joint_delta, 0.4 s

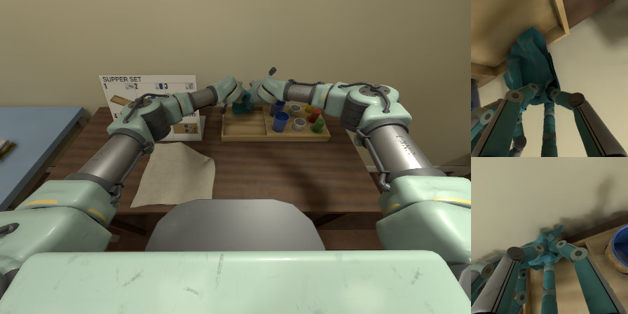R joints 84 19 -103 68 -155 47 34, 786 -96 137, 80 13 -59, -45 -51 -73, 2, tips 0 -9 146, 8 2 147, -9 5 147. L joints 77 5 -89 57 -163 56 145, 787 -8 136, 80 -13 -59, 10 99 -8, 3, tips 0 2 147, 11 -7 147, -12 -8 147. Torso joints 372. Base. Head 0 55. Camera 101 -1 595, 56 0 -83, -1 -100 0

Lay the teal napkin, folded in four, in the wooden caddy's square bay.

R512536470611547570496504t500515492i478490486m519489487 L494542481628526606497504t500484490i481513487m521512486 B500500500
